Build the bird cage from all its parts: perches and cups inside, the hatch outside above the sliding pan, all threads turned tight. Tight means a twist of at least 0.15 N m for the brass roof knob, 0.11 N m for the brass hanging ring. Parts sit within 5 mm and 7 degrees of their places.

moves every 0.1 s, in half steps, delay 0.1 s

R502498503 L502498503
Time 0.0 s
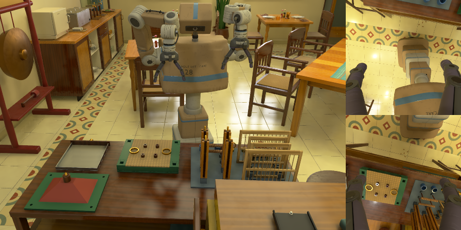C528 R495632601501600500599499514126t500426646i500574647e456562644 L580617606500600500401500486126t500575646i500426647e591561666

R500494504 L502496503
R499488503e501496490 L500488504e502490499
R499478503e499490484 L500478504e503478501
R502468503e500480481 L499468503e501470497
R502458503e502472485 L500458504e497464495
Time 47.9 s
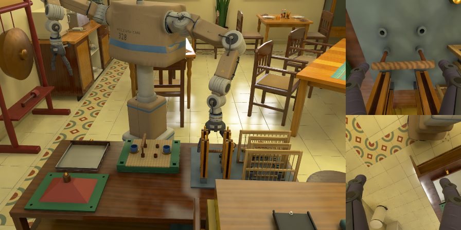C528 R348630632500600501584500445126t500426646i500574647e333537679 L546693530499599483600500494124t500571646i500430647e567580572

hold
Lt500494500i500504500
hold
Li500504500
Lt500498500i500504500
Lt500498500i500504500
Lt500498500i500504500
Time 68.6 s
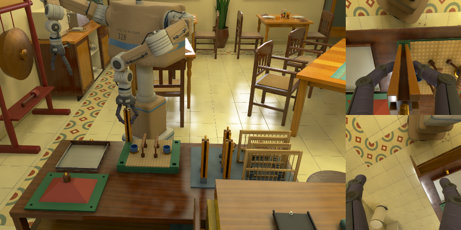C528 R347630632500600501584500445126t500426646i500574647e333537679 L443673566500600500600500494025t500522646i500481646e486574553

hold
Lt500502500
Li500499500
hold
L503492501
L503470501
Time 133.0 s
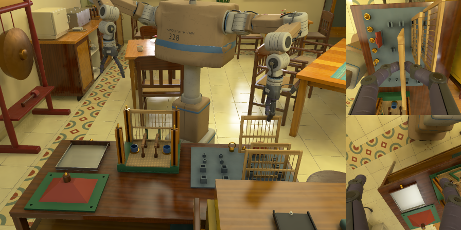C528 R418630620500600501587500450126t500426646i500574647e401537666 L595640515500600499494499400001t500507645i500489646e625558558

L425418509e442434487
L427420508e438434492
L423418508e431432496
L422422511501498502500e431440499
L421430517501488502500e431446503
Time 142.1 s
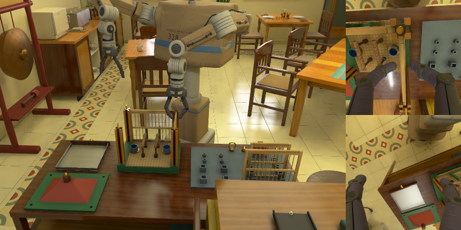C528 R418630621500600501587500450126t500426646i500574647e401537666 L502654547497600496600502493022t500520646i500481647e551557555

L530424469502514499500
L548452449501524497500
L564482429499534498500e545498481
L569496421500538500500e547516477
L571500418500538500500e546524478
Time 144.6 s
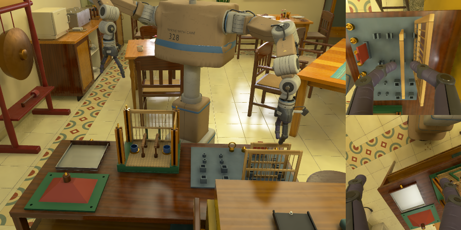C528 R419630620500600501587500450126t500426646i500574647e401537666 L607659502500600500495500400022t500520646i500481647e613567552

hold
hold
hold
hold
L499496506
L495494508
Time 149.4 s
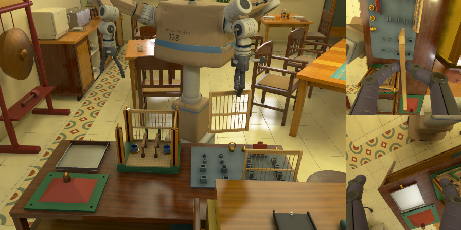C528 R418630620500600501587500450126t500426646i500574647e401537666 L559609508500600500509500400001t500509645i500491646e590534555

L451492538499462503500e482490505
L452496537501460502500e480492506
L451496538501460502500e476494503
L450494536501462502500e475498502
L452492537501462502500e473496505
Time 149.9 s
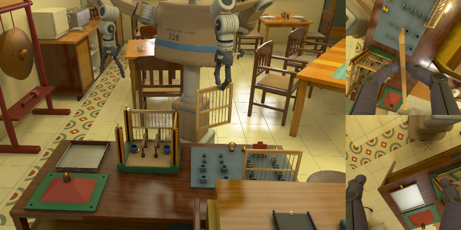C528 R418630621500600501587500450126t500426646i500574647e401537666 L545608517499600499543500410001t500509645i500491646e585530556

L451494538501460502500e471494506
L451494538501460502500e468494506
L451492538499462503500e467492507
L451494538499462503500e465496508
L452494537501462502500e464500506
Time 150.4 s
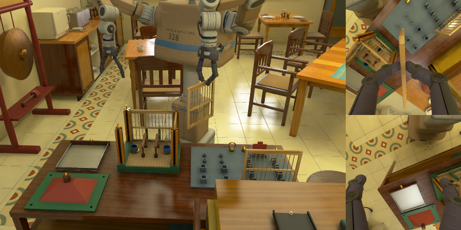C528 R418630621500600501587500450126t500426646i500574647e401537666 L531607527498600499572500431001t500509645i500491646e579528558

L451494535501460502500e460496508
L451492535501460502500e460496511
L452494537501462502500e459502509
L452494537501462502500e458500512
L451494535499460503500e457496518
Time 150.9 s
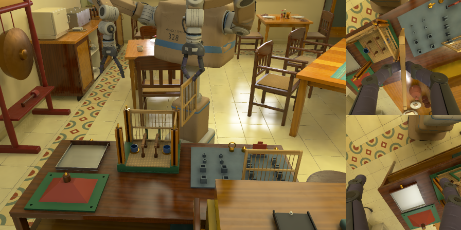C528 R418630621500600501587500450126t500426646i500574647e401537666 L517606536498600499592501461001t500509645i500491646e569526561

L454492536499462503500
L454494536501462502500
L457494534501464502500e456504516
L467496526501472502500e466498517
L478494518499480503500e475498513
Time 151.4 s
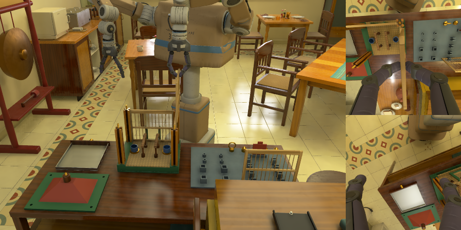C528 R418630621500600501587500450126t500426646i500574647e401537666 L504604545498600498600502495001t500509645i500491646e558526565

L490496511e485502507
hold
hold
hold
hold
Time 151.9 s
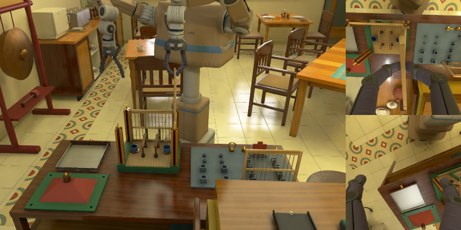C528 R418630621500600501587500450126t500426646i500574647e401537666 L501604546497600498600503501001t500509645i500491646e556525567

hold
L507498503
L509498499
L509498499
hold
hold
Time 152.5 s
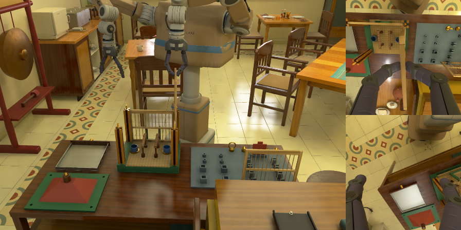C528 R418630621500600501587500450126t500426646i500574647e401537666 L502604546497600498600503501001t500509645i500491646e557525566

hold
B502497500
B506489498
B513477495
B519465493
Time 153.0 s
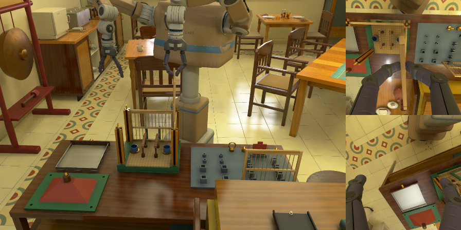C528 R416630621500600501587500450126t500426646i500574647e398537667 L500604546496600498600504500001t500509645i500491646e554526566

B524456492
L492498505499498498500 B527450491
B530446490
L505496504500500500500 B529448490
L508496502 B527451490
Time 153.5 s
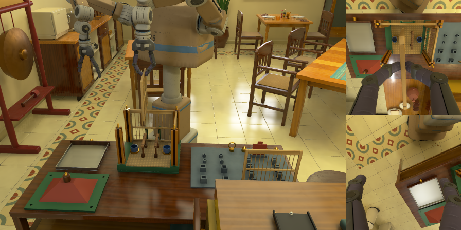C528 R383631625501600501585500447126t500426646i500574647e372537671 L465605548497600498600503498001t500509645i500491646e524526566

B523457491
B519465493
B513477496
B506490498
hold
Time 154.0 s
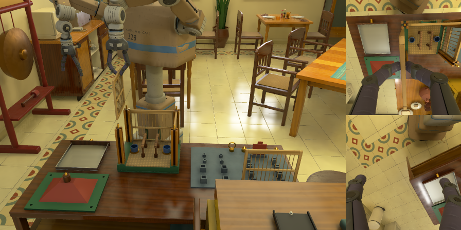C528 R361631630501600500584500445126t500426646i500574647e349536676 L441604550498600498600502495001t500509645i500491646e499525567

hold
hold
hold
hold
L499498503
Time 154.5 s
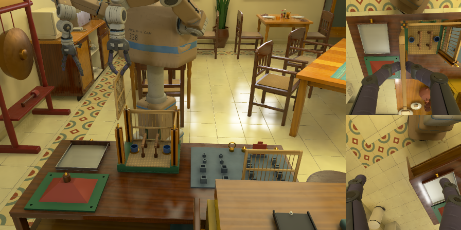C528 R363630629500600501584500445126t500426646i500574647e348537676 L442604550497600498600503495001t500509645i500491646e497526567

hold
hold
hold
L509510504
L513524506
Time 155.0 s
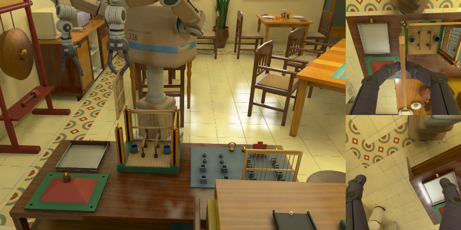C528 R363630629500600501584500445126t500426646i500574647e348537676 L442605550497600498600503495001t500509645i500491646e497526567

L510532505497502499500
L506532506
L503518505
L504504502500500500500
L504498502
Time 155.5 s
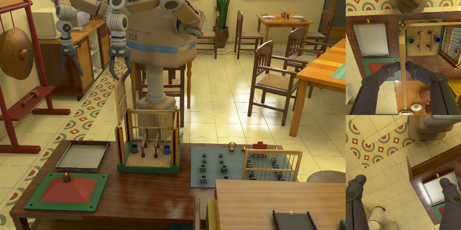C528 R362630629500600501584500445126t500426646i500574647e348537676 L443612551498600497600502494001t500509645i500491646e498529564

hold
hold
L504500502
L504502502
L504502502
L504502502
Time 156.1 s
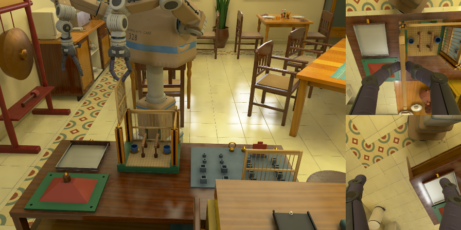C528 R362630630500600501584500445126t500426646i500574647e348537676 L443612551498600497600502494001t500509645i500491646e498529564

L504504502
L504506502
L504508500
L504506500
L506502501
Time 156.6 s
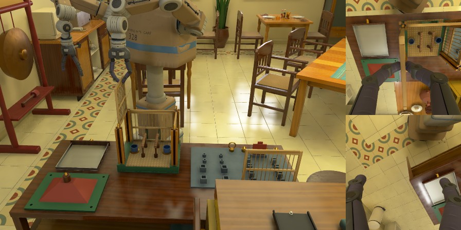C528 R362630630500600501584500445126t500426646i500574647e348537676 L443614551498600497600502494001t500509645i500491646e497530563

hold
L504498502
hold
L504502502
L504524502
L503546501
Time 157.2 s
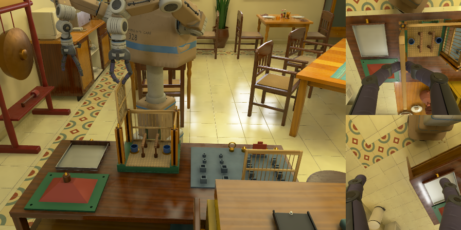C528 R362630630500600501584500445126t500426646i500574647e348537676 L443616551498600497600502494001t500509645i500491646e497531563

L504562500
L504570500
L503574501
L504572502e479544492
L504572502500500500500e481540496
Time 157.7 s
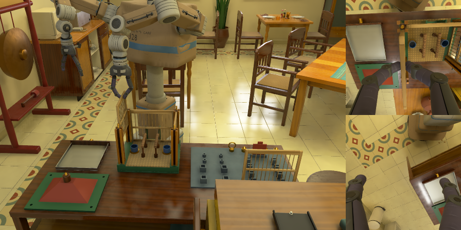C528 R362630629500600501584500445126t500426646i500574647e348537676 L442635551498600497600501494001t500509645i500491646e495541558

L504572502e482546495
L503572501
L503564501
L503548501
L504532502
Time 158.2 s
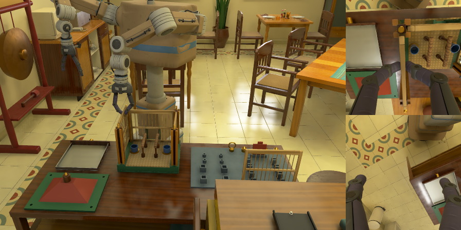C528 R362630630500600501584500445126t500426646i500574647e348537676 L442654551499600497600501494001t500509645i500491646e491554557

L504518502
L506510501
L506504501
hold
L503498501
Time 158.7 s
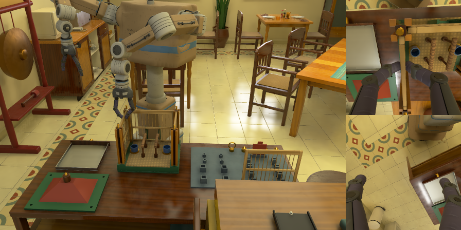C528 R362630630500600501584500445126t500426646i500574647e348537676 L442658551498600497600501494001t500509645i500491646e490558557

hold
Lt500485492i500522488
Lt500495498i500508497
Lt500501500i500499500
Lt500503500i500497500
Lt500505500i500496500
Lt500509500i500492500
Lt500507500
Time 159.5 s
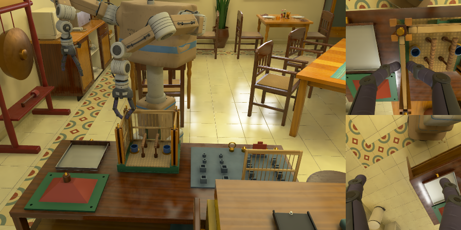C528 R362630630500600501584500445126t500426646i500574647e348537676 L442658551498600497600501494010t500514646i500487646e490558557

hold
Li500498500
hold
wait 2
L504468502
L507438500
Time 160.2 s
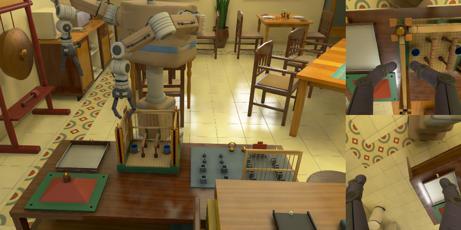C528 R362630630500600501584500445126t500426646i500574647e348537676 L442658551498600497600501494022t500520646i500481647e490558557

L522424491500508500500
L544426477499516498500
L571452463502526499500e559454484
L591482450502536499500e576480474
L596496447502538499500e584504468
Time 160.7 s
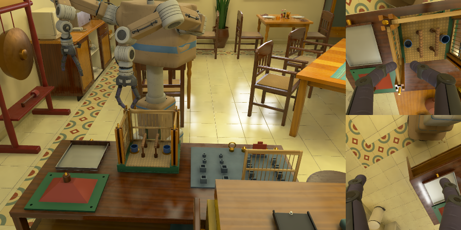C528 R362630630500600501584500445126t500426646i500574647e348537676 L451642546498600497598501483022t500520646i500481647e501545554

L600498444501538497500e583516471
L598498445499540498500e581518478
L596500447499540498500e578518484
L598498445499540498500e576520490
L597498448501538497500e566516496
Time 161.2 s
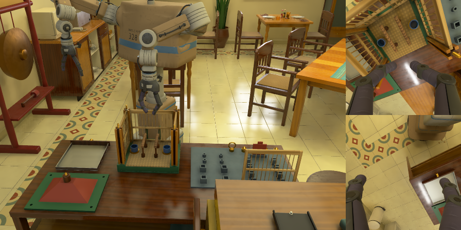C528 R363630629500600501584500445126t500426646i500574647e348537676 L477642530498600498586501448022t500520646i500481647e525548547

L598498445499540498500e561514499
L595496445499540498500e556514503
L595498448499538498500e545510505
L595498448499538498500e536510505
L596496447499540498500e528512504
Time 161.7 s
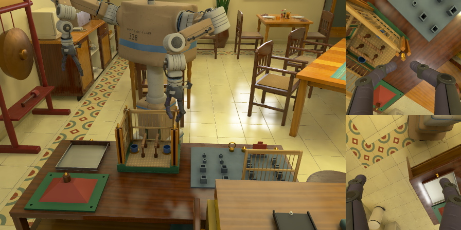C528 R363630629500600501584500445126t500426646i500574647e348537676 L503642516498600499562501422022t500520646i500481647e544551548

L595498448499540498500e517514501
L591504450498540497500e509516499
L580514454498542497500e497524495
L550544474499540498500e486542490
L521570489499536498500e481556488
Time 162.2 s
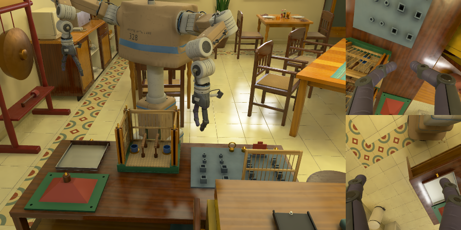C528 R363630629500600501584500445126t500426646i500574647e348537676 L527644501499600500530500404022t500520646i500481647e550555548

L507570500499530498500e483556492
L499550503497520499500e488538496
L499524506497510499500e493520497
hold
hold
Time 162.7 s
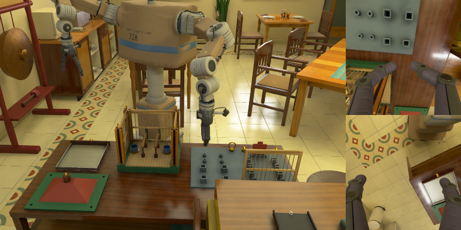C528 R363630629500600501584500445126t500426646i500574647e348537676 L531659499500600500507500400022t500520646i500481647e548566547

hold
L499496503
hold
B499501500
B497505499
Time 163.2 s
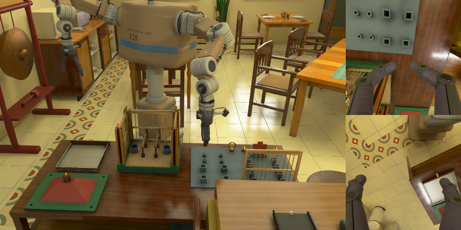C528 R363630629500600501584500445126t500426646i500574647e348537676 L531659499500600500507500400022t500520646i500481647e548566547

B493511498
B489517497
B485522496
B482527494
B479531494
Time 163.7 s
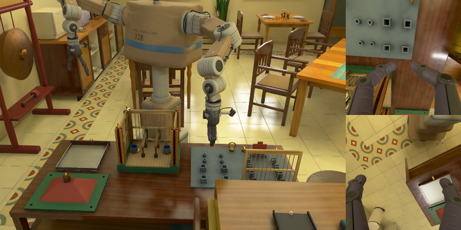C528 R372630631500600501583500444126t500426646i500574647e356537678 L538659499500600500506500400022t500520646i500481647e556566546

B476536493
B473540492
B472543492
B470546492
B469546491
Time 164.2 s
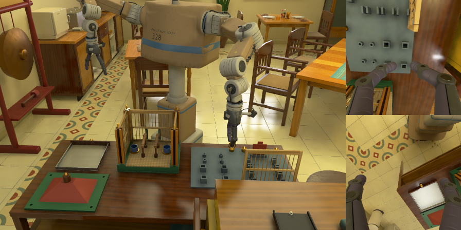C528 R397630634500600501581500442126t500426646i500574647e381537681 L559659497500600500503500400022t500520646i500481647e576566544

B468547490
B468548491
B469547491
B470546491
B471545492
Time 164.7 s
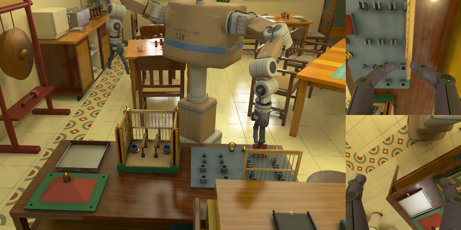C528 R427630636500600501579500439126t500426646i500574647e413537684 L585659494500600500499500400022t500520646i500481647e603566540

B473542492
B475538492
B477535493
B479532494
B482526495
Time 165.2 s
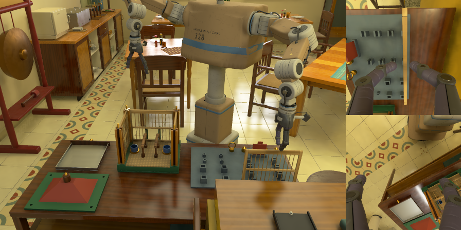C528 R452630637500600501577500437126t500426646i500574647e440537685 L605659490500600500496500400022t500520646i500481647e625566536

B486521496
B489516497
B494510498
hold
hold
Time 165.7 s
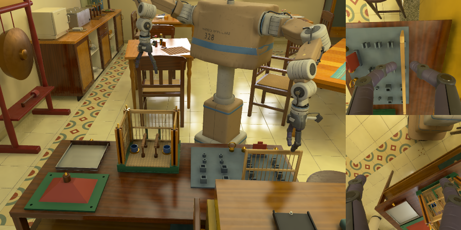C528 R463630637500600501577500436126t500426646i500574647e453537686 L614659489499600500495500400022t500520646i500481647e636566534

hold
hold
hold
hold
hold
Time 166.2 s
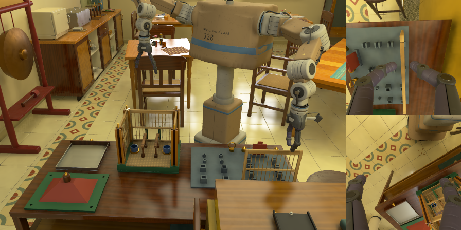C528 R462630637500600501577500436126t500426646i500574647e453537686 L614659489500600500495500400022t500520646i500481647e636566534

hold
hold
hold
L493510504
L489524505500502500500
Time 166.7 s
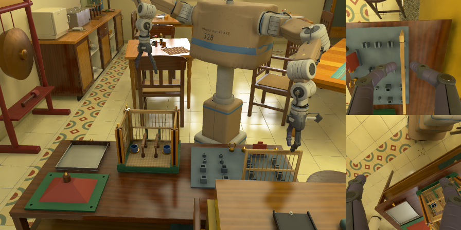C528 R462630637500600501577500436126t500426646i500574647e453537686 L614659489500600500495500400022t500520646i500481647e636566534

L492528505
L498524504
L500512504
L500502504
hold
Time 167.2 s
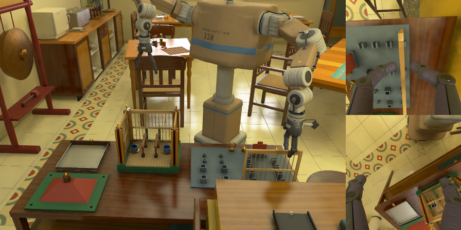C528 R462630637500600501577500436126t500426646i500574647e453537686 L612666489500600500494500400022t500520646i500481647e633571534

Lt500496501i500505500
hold
Lt500496500i500505500
Lt500494500i500505500
Lt500494500i500505500
Lt500495500i500505500
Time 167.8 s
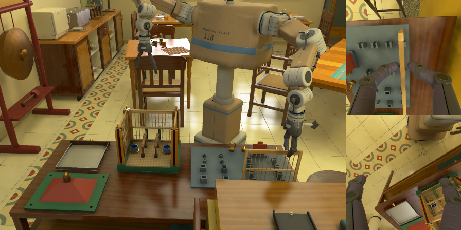C528 R462630637500600501577500436126t500426646i500574647e453537686 L612666489500600500494500400011t500514646i500486647e633571534

Lt500494500i500505500
Lt500494497i500509496
Lt500483490i500526485
Lt500473483i500539472
Lt500471481i500541470
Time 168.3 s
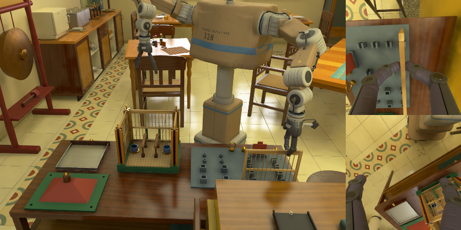C528 R462630637500600501577500436126t500426646i500574647e453537686 L612666489500600500494500400002t500509646i500490646e633571534

hold
hold
Lt500472482
hold
L499494506
L497494507
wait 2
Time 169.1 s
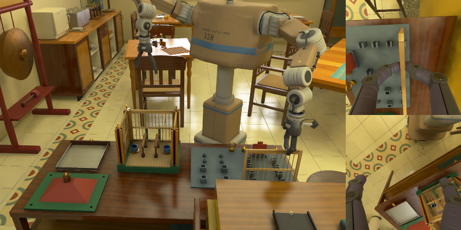C528 R462630637500600501577500436126t500426646i500574647e453537686 L612666489500600500494500400001t500508645i500491646e633570534

L500490504
L500468504
L498444504
L487422506
L474408507
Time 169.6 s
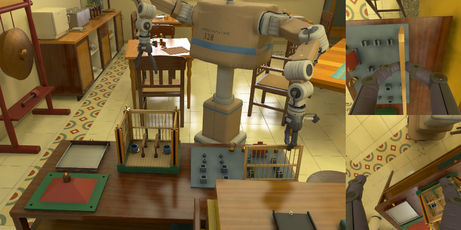C528 R462630637500600501577500436126t500426646i500574647e453537686 L611658489500600500494500400001t500508645i500491646e635567534

L453410508
L435414510
L428418510e427456504
L427418508e421454510
L428418510e414452517
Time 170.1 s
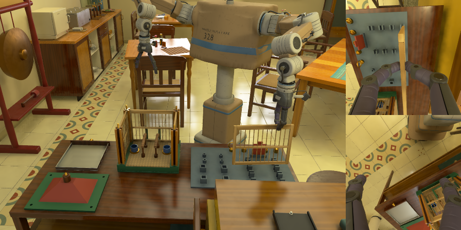C528 R462630637500600501577500436126t500426646i500574647e453537686 L596635490500600500494500400001t500508645i500491646e627555535

L429420511e406458524
L430420513e400462530
L433422518e406468535
L438426537501500502500e440458536
L447436559502500503500e485450528
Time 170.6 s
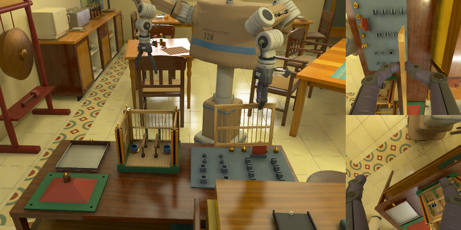C528 R462630637500600501577500436126t500426646i500574647e453537686 L577614492500600500494500400001t500508645i500491646e605543541

L467452580503500505500e531446516
L483468589504500507500e554458506
L491478576504500507500e547474503
L497486552505500504500e525486503
L499494529504500502500e508494502
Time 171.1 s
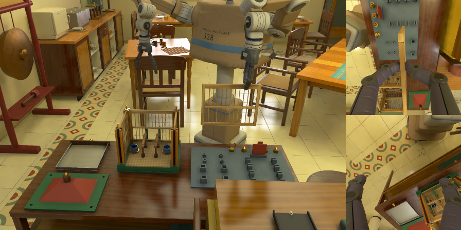C528 R462630638500600500577500436126t500426646i500574647e453537686 L569604511495600502494501400001t500508645i500491646e614530545

hold
hold
L502496503
hold
hold
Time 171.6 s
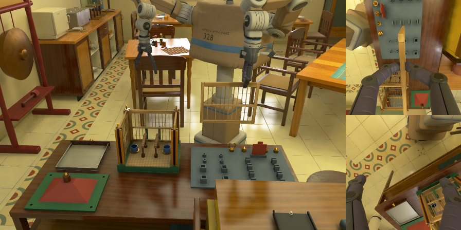C528 R462630637500600501577500436126t500426646i500574647e453537686 L568604513495600503494503400001t500508645i500491646e616529546

L504500502
L504502502
hold
hold
hold
B501498500
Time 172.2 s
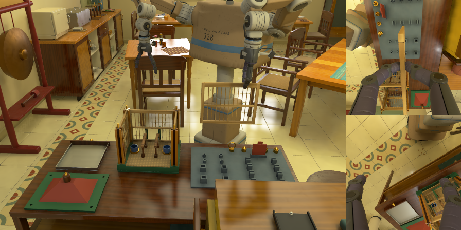C528 R462630637500600501577500436126t500426646i500574647e453537686 L569604513495600503494503400001t500508645i500491646e616529545

B506492500
B512484500
B518476500
B524469500
B530462500
